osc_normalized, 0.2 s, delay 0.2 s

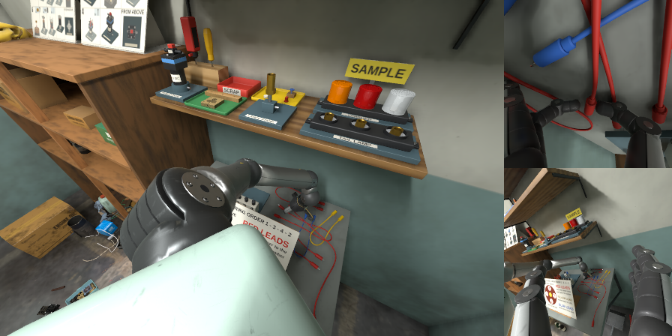R 408 -223 575, 51 86 -7, 80 -50 -34, 126, tips 0 -75 145, 23 74 147, 0 74 147, -23 74 147. L 545 457 3, 8 41 -91, -100 -1 -9, 20, tips 0 19 128, 23 -101 131, 0 -18 130, -23 -102 129. Base. Head 61 43. Camera 93 71 813, 35 64 -68, 88 -48 0

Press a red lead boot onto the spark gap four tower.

[0.000, 0.000, 0.000, 0.000, 0.000, 0.000, -1.00, 0.000, 0.000, 0.000, 0.000, 0.000, 0.000, 0.000, 0.000, 0.000, 0.000, 0.000, 0.000, 0.000, 0.000, 0.000, 0.000, 0.000, 0.000, 0.83, 0.000, -0.004, -0.006, 0.000, 0.000, 0.000, 0.000, 0.006, 0.000, 0.000, 0.000, 0.000, 0.000, 0.000, 0.000, 0.000, 0.000]
